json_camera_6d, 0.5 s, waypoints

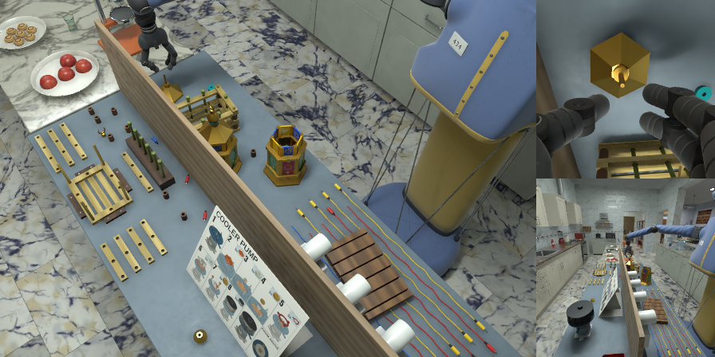R -424 -453 1794, 7 54 84, 90 -40 19, 30, tips 0 -27 177, 15 26 178, -15 25 178. Base. Camera 2202, 0 -56 -83
{"arm": {"position": [-0.424, -0.453, 1.794], "rotation": [-0.436, -0.741, 0.511, 0.898, -0.399, 0.187], "gripper": 0.030, "thumb": [0.000, -0.027, 0.177], "index": [0.015, 0.026, 0.178], "middle": [-0.015, 0.025, 0.178]}, "base": [0.000, 0.000, 0.000]}

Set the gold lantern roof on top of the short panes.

{"arm": {"position": [-0.438, -0.443, 1.818], "rotation": [-0.441, -0.747, 0.497, 0.896, -0.398, 0.196], "gripper": 0.030, "thumb": [0.000, -0.027, 0.177], "index": [0.015, 0.026, 0.178], "middle": [-0.015, 0.025, 0.178]}, "base": [0.000, 0.000, 0.000]}
